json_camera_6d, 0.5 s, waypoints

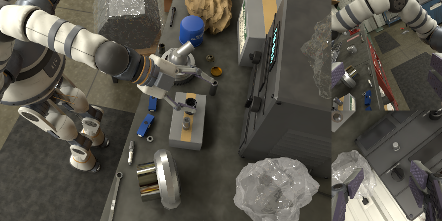R 77 -42 707, 81 28 51, 42 -89 -17, 72. L -182 -351 782, -40 88 -24, -81 -22 54, 120. Camera 848, -1 -49 -87
{"right": {"position": [0.077, -0.042, 0.707], "rotation": [-0.412, -0.352, 0.840, 0.415, -0.894, -0.170], "gripper": 0.072}, "left": {"position": [-0.182, -0.351, 0.782], "rotation": [-0.423, -0.415, -0.805, -0.811, -0.223, 0.541], "gripper": 0.120}}

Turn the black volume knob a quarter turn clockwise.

{"right": {"position": [0.135, -0.050, 0.725], "rotation": [0.008, -0.659, 0.752, 0.253, -0.726, -0.639], "gripper": 0.069}, "left": {"position": [-0.182, -0.351, 0.782], "rotation": [-0.423, -0.415, -0.805, -0.811, -0.223, 0.541], "gripper": 0.120}}
